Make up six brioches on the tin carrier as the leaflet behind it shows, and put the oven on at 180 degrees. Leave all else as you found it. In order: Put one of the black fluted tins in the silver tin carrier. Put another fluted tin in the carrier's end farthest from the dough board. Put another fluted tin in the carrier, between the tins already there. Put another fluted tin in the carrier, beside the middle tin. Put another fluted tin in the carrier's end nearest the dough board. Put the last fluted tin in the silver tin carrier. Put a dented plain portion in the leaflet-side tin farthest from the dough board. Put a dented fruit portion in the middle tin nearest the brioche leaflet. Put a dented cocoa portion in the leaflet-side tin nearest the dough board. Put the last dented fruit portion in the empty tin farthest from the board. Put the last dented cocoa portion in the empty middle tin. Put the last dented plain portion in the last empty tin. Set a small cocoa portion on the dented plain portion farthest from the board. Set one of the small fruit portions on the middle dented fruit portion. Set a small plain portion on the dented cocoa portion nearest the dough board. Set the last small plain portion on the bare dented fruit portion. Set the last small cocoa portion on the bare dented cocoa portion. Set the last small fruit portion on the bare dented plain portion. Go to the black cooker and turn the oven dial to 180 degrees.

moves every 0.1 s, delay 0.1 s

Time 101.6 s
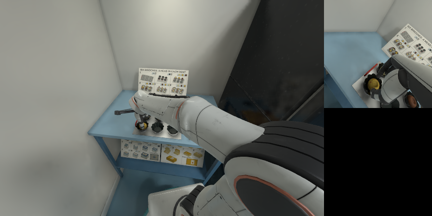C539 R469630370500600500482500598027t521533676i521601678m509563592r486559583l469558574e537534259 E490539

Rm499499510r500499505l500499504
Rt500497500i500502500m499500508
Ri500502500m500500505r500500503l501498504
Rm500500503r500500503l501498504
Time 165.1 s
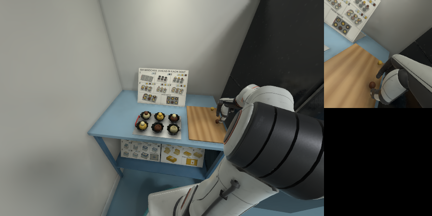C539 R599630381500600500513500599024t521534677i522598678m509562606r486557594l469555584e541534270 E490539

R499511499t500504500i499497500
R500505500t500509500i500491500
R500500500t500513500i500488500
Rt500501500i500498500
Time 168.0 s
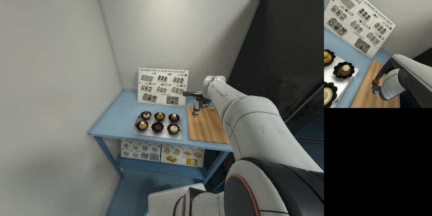C539 R553616380501600500518500598008t521546677i522587678m510563594r486559584l469558576e532535248 E490539

R448501491500501501500
R448502489500501501500
R448502487499501502500
R448502487499501502500
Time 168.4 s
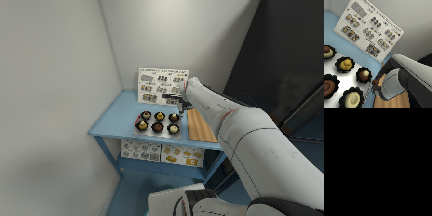C539 R527617375501600501520499598008t521546677i522587678m510563594r486559584l469558576e538536241 E490539

R448501486499502501500
R448501486
R453502487499501501500
R459502489
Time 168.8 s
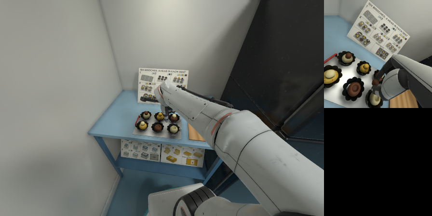C539 R504618369501600501523499597008t522546677i522587678m510563594r486559584l469558576e544536243 E490539

R468501491
R479501494
R489501497
R496500499499501501500
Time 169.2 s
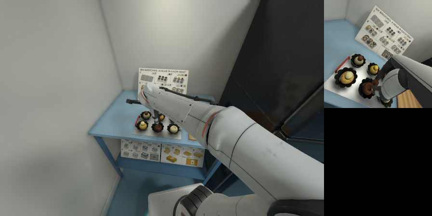C539 R494618367501600501523499597008t522546677i522586678m510563594r486559584l469558576e544535247 E490539

hold
hold
R501500500500499501500
hold
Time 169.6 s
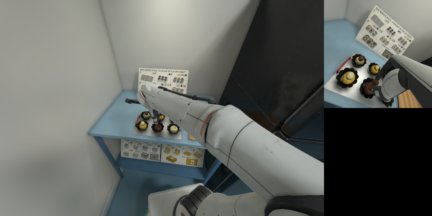C539 R494618367500600500523500597008t522546677i522586678m510563594r486559584l469558576e544535247 E490539

hold
R504507499
R507514498
R507519498
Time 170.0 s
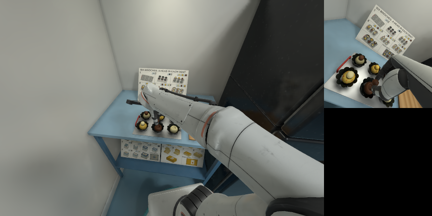C539 R495621366500600500523500597008t522546677i522586678m510563594r486559584l469558576e544535246 E490539

R504519499
R501516500
R501512500t500504499i500496499
Rt500501500i500499500
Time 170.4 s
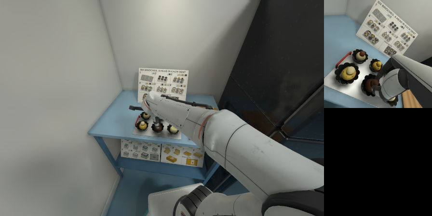C539 R496628366500600500523500597008t522546677i522587678m510563594r486559584l469558576e544535247 E490539

Rt500499500i500501500
Rt500499500i500501500
Rt500498500i500502500
Rt500498500i499503500
